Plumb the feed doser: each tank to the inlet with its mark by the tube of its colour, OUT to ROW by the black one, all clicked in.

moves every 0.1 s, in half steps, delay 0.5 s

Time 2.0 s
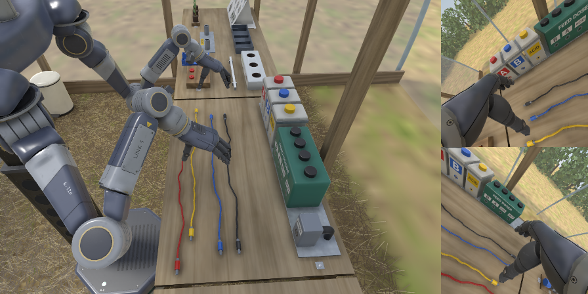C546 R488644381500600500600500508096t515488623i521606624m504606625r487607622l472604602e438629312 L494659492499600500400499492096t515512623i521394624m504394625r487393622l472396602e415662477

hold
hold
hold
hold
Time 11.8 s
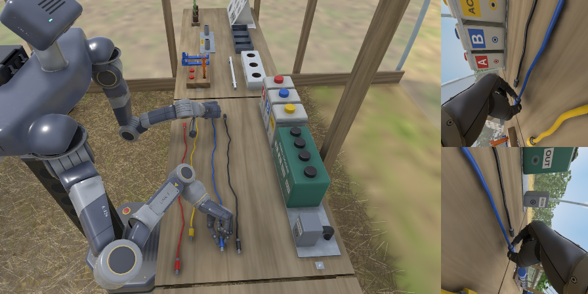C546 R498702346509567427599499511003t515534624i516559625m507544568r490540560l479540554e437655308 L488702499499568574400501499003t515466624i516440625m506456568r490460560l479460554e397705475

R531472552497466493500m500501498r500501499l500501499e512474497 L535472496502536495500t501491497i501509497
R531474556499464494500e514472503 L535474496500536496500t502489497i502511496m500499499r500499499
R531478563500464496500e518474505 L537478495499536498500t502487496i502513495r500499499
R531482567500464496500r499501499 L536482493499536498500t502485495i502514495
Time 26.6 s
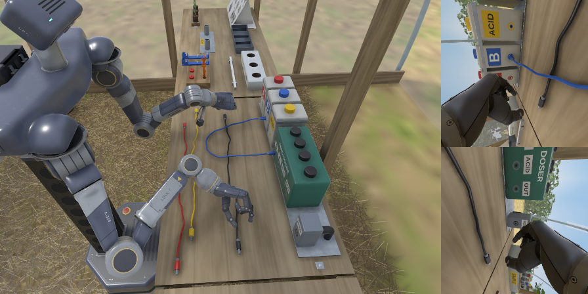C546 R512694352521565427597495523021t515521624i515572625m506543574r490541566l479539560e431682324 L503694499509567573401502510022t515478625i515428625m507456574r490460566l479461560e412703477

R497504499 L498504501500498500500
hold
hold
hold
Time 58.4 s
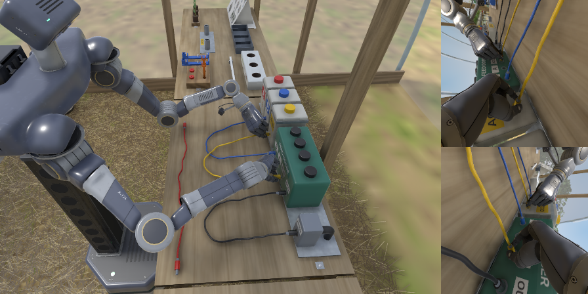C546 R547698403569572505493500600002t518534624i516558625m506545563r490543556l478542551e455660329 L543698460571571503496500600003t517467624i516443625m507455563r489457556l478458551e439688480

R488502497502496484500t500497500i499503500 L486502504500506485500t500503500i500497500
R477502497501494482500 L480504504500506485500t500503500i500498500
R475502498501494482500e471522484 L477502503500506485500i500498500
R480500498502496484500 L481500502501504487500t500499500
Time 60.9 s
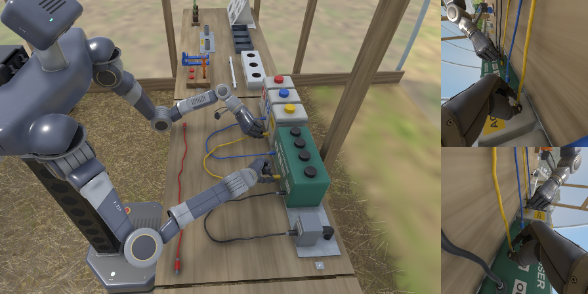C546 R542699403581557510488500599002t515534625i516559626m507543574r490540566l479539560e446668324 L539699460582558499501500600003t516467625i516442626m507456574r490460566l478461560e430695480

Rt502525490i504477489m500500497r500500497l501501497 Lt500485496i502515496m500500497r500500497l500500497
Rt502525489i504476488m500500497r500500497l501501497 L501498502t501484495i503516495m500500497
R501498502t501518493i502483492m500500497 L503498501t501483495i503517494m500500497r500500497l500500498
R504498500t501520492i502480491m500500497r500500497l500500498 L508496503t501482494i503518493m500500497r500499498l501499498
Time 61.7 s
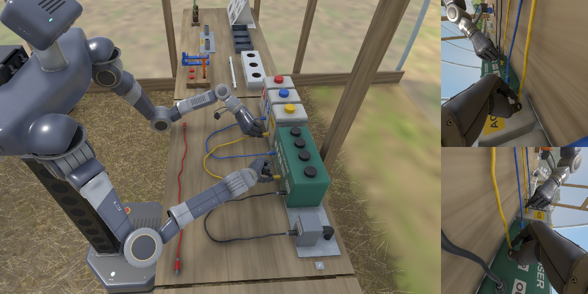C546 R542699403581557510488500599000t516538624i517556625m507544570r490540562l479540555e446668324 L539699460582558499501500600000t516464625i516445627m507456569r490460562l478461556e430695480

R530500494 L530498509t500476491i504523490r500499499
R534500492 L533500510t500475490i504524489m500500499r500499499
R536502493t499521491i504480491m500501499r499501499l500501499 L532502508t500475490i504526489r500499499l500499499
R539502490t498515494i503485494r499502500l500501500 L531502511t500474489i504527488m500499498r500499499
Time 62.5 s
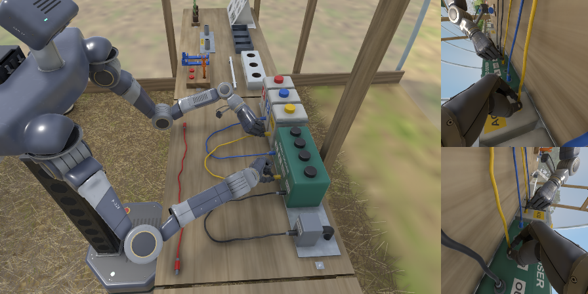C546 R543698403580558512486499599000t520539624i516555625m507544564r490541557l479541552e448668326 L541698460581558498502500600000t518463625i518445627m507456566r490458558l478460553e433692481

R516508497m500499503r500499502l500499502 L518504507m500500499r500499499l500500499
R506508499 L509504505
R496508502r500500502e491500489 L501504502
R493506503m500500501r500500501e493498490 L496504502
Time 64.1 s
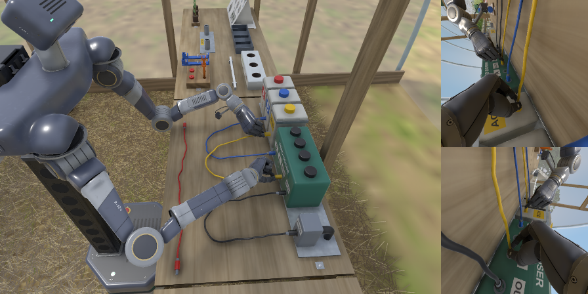C546 R544698403582557510488499599000t516538624i516556625m507543569r490541561l479540555e446667324 L540699460582557499501500600000t516462625i516444627m507455563r490457556l478458551e431694480

R474470490505514496500t500498500m500501502l500500501 L474470500498486501500i500498500m500500502r500500502
R473476488508524494500r500499501 L474474500499474503500t500499500i500501500m500500503
R470478487512530493500 L470474502499466503500t500499500r500500502l501500501
R464476483512532493500 L465474504496464502500r500500502l501500501
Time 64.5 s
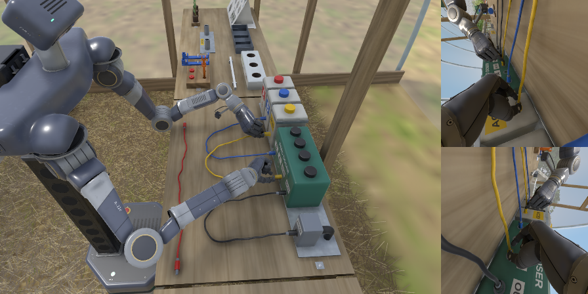C546 R541697403581557511487500599014t515526624i516568625m506542572r490541564l479539558e445666322 L538697460582557499502500600013t516473624i516433626m507456570r490459562l478461557e430695480

R461476475509536492500 L459476507496464502500
R456478469509538492500 L455478511496464502500r500501501
R450482460508536492500 L449480513497464503500r500501501
R447484453506536493500 L443484514499462503500
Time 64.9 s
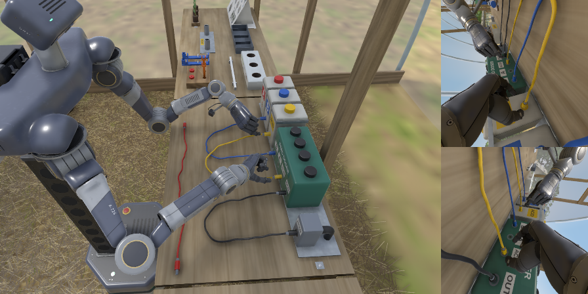C546 R536691400584554502501495600021t515521624i515572625m506543574r490541566l478539560e439670319 L533691461580558510487501599022t515479624i515428625m507456573r490459564l478460558e424698478

R440488447504538494500 L437488516499462503500
R434492443503538497500 L432490518497462503500
R438496446502532499500 L434494519496466502500
R450498454500526500500e432526570 L446498517498474501500
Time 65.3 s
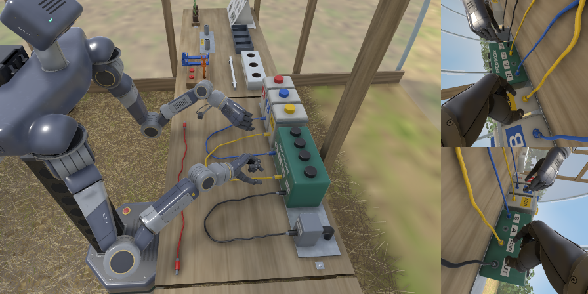C546 R527686393585550484526486595021t515522624i515572625m506543574r490540566l478539560e422690328 L524686463574560530461503592022t515479625i515428625m507456574r490459566l479461559e417701475

R457500462499522503500e450514550 L456500514499478503500
R458502464499520503500e461502510 L458500514499480503500
R449504452499524503500e464484446 L444502516499476503500
R432508438501530506500e466466401 L428504520499468503500
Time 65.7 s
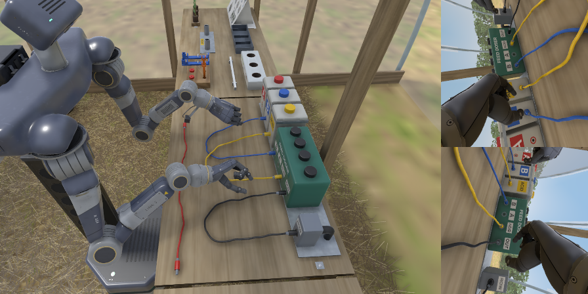C546 R514684381579548463551481584021t515522624i515572625m506543574r490540566l478539560e401702345 L509684468562562548436504577022t515479625i515428625m507456574r490460566l479461559e407704472

R424510430503534507500e468454394 L421508523499466503500
R424512428504534509500e472448403 L420512526499466503500
R427516431505534511500e478444414 L422514527497466503500
R430520432505536511500e485440424 L424518526497464503500
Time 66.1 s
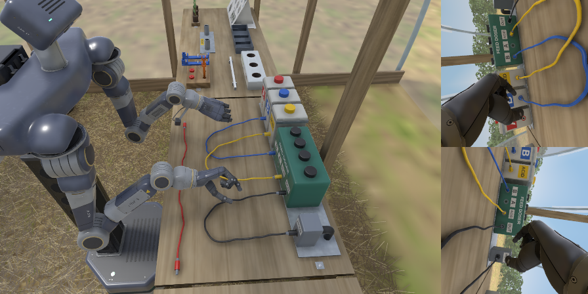C546 R504684371572549450564481574021t515522624i515572625m506543574r490540566l478539560e392702346 L499684471552564557424504565022t515479625i515428625m507456574r490460566l479461559e400705472

R434522433504536514500e491440434 L429520526499464503500
R438522437506534515500e499442442 L431522523499464503500
R444524446509534516500e507454456 L439526520497466503500
R453526451509534516500e511466469 L450526519497466503500
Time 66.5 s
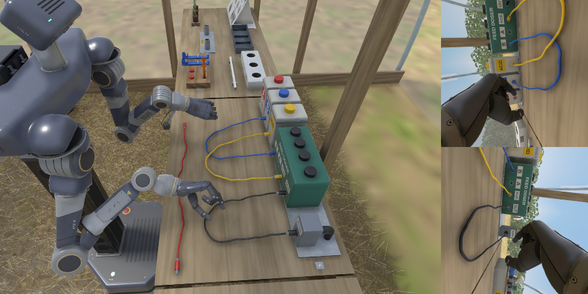C546 R487686355555554436582483556021t515522624i515572625m506543574r490540566l478539560e385690324 L481686477535565567410503544022t515479625i515428625m507456574r490460566l479461559e388705474

R465524463508532514500e521482482 L461524517497468503500
R476522474507528512500e525494492 L472524512499472503500
R486518482504520509500e522498495 L482522508499480503500
R492514491502512506500e517494493 L489516505499488503500
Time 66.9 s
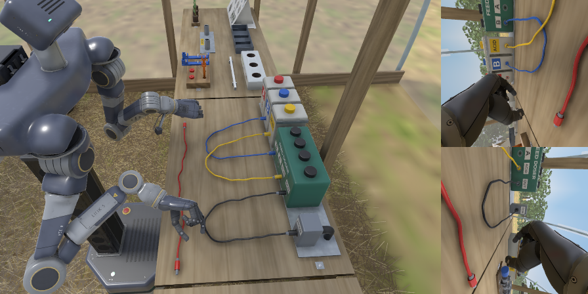C546 R473691340531561427594490532021t515522624i515572625m506543574r490540566l478539560e383678311 L465691482515567573402502518022t515479625i515428625m507456574r490460566l479461559e378704477

R495510498e513490490 L493510503500494500500
R497506499e511486491 L496506502
R498502501e506492493 L498504501
Re504498498
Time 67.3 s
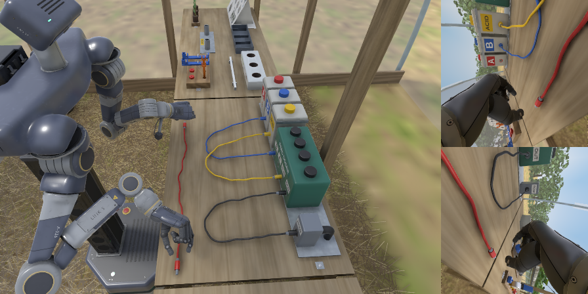C546 R465697332508568427600498509021t515522624i515572625m506543574r490540566l478539560e386675308 L456696485497568573400501496022t515479625i515428625m507456574r490460566l479461559e376703477

hold
hold
hold
hold
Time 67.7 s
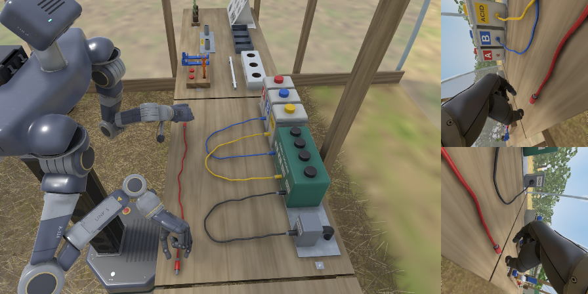C546 R464699331505568427600499506021t515522624i515572625m506543574r490540566l478539560e388672306 L455698486494568573400500492022t515479625i515428625m507456574r490460566l479461559e375703478

R499500503
L499500503
R498500501
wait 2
R495518498t500502500i500498500e502482490 L495520498t500497500i500501500
R493534494501502502500t500505500i500495500e508468479 L492538497500502500500t500494500i500504500
R492536492e515466478 L492540497
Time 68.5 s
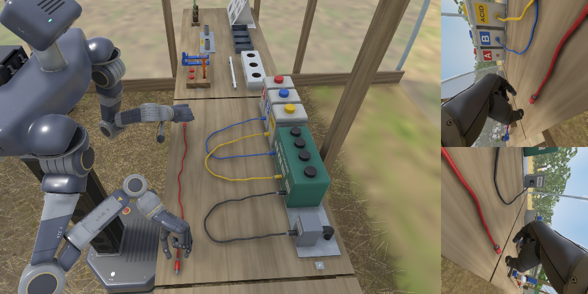C546 R464699332505568427600499506021t515522624i515572625m506543574r490540566l478539560e389673306 L455699486494568573400500492022t515479625i515428625m507456574r490460566l479461559e375703478

R493532494t500504500i500495500e515468480 L494536496t500495500i500504500
R495524498t500504500i500495500e518474486 L497526497t500495500i500504500
R497514499t500504500i500495500e514484492 L498516501t500495500i500504500
R498506501t500504500i501495500e509494496 L498508501t500495500i500504500
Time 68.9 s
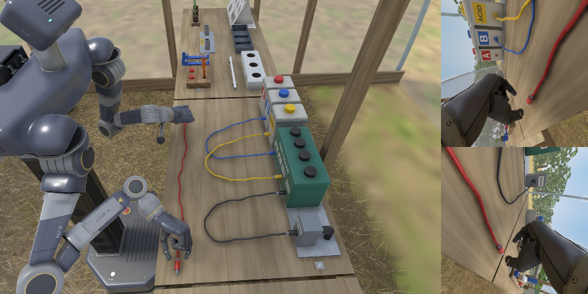C546 R464703331504568427600500505018t515523624i515571625m506543574r490540566l478539560e389669303 L455703485495568573400500492019t515476625i515429625m507456574r490460566l479461559e371702479

Rt500504500i501495500e504500500 L498502501t500495500i500504500
Rt500504500i501495500 Lt500495500i500504500
Rt499504500i500495500 Lt500495500i500504500
Rt500501500i500498500 Lt500497499i500502499
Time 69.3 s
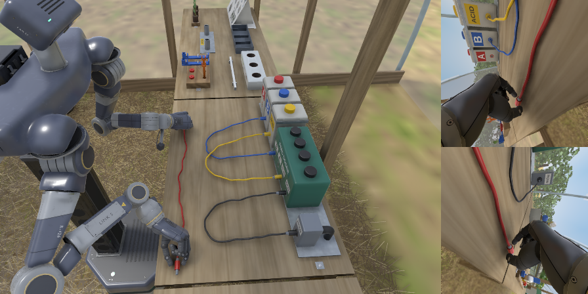C546 R463709330504569427600500505010t515529624i515564625m506543574r490540566l478539560e393664300 L454709485495568573400500493010t515470625i516434625m507456574r490460566l479461559e367701480

Rt501507498i501493497m500500499r500500499l501500499 Lt501491497i501509497m500500499r500500498l500500499
Rt501513496i502487495m500500497r500500497l501500497 Lt501485494i502515495m500500497r500500497l500500497
Rt502517494i503484493 Lt502483493i503516494
R500496500m500500497r500500497l501500497 L499496503i503516494m500500497r500500497
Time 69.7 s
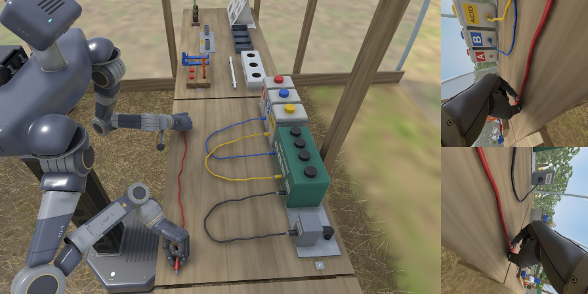C546 R463709330504569427600500505005t515532625i516560626m506543574r490540566l478539560e393663300 L454709485495568573400500493004t515466625i515437626m507456574r490460566l479461559e367701480

R508478503t502517494i503484494m500500497r500500497l501500498 L508480503t502484494m500500497r500500497l501499498
R517460508497498499500m500500497l500500498 L519462503500502500500m500500497l501499498
R530454513497486497500m500500497r500500497l500500498 L530452504502514499500m500500497r500500497l501499498
R539452520495472493500 L538452508503528497500m500500497l500500498
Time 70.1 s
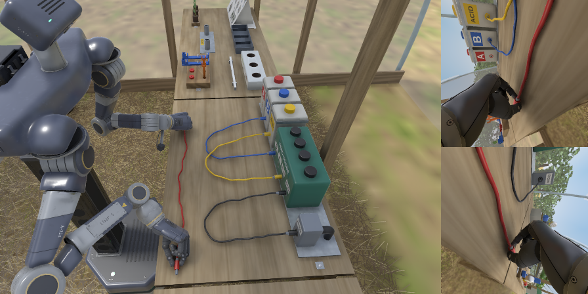C546 R463709330503569427600500505003t515533624i516559625m507544572r490540563l479539557e393664300 L454709485495568573400500493002t515464624i515439625m507456571r490460564l479460557e367701480

R549454527494466492500m500500497r500501497l500501498 L548456510503534497500m500500497r500499497l500500498
R555458533496466491500 L556458513502536495500
R562462539497466493500t502516495m500500497l500501498 L564462516502536495500m500500497r500499498l500499498
R567466545497464493500m500500497r499501498 L569466518502536495500
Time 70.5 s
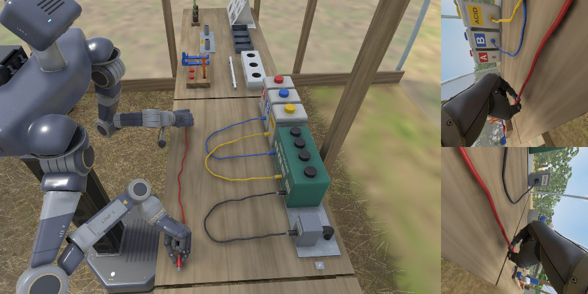C546 R467702331507568427600500509002t515534624i517559625m507544568r490540560l479539555e396663299 L459702485498568574400500497002t515464624i516439625m507456568r490460561l479460555e373703478

R570470552497464493500e548472495 L572472521502536495500
R572474556499464494500e551470498 L573476523502536495500m500499499r500499499
R570478561500464496500m500501499r500502499l500501499 L572480526500536496500
R568482567500464496500 L570484526499538498500
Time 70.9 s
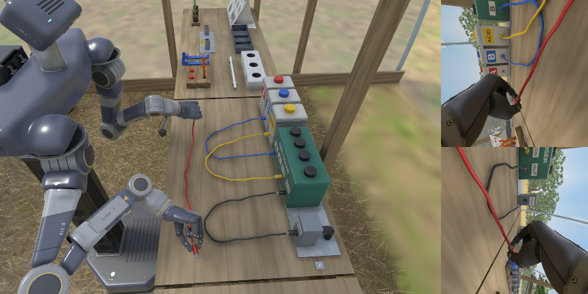C546 R480693338530564429594495535002t515534624i517559625m507544565r491541558l479540553e402657297 L472693488520566572403503524002t515464624i516439625m507456565r490459558l479459552e378704475

R564486573500464496500 L566486528499538498500r499499499
R562490578501462497500 L562490528499536498500
R554494581503462501500e563470519 L556496528500536500500
R547498584501464502500e566466522 L550500531500538500500
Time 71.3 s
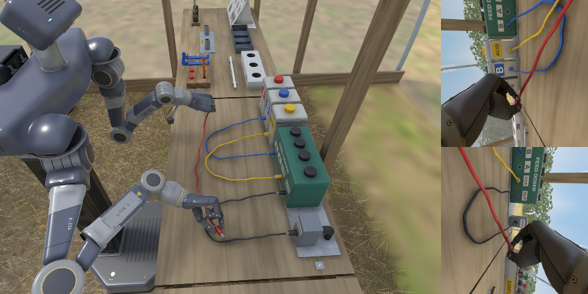C546 R497687351550562440581492559003t516534624i517559625m507544563r490542556l478541551e414651297 L489688492540564565413505549002t515464624i516439625m507455563r490458557l478459551e391705472

R540502587501464502500 L544502531498538501500
R536508589500464504500 L539506531499536503500
R535512587501464506500 L537510530500536504500
R532514584499464507500 L535514531500536504500
